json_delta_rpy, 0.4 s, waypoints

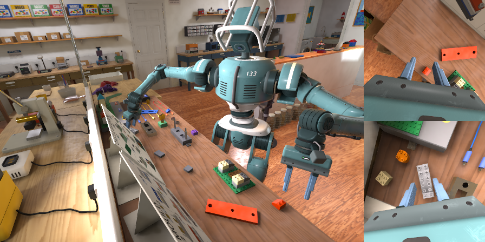R 330 -588 48, 3 -36 -93, -100 -8 -1, 43. L 487 320 141, 32 -1 -95, 0 -100 1, 43. Base. Camera 983 290 583, -72 -53 -45, -57 82 -6

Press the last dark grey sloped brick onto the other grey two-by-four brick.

{"right": {"position": {"x": -2.3, "y": -8.3, "z": -27.7}, "rotation": {"roll": 0.0, "pitch": -0.1, "yaw": -0.3}}, "left": {"position": {"x": 0.0, "y": -0.2, "z": 0.0}}, "base": {"forward": 0.0, "left": 0.2, "turn_left": 0.0}}
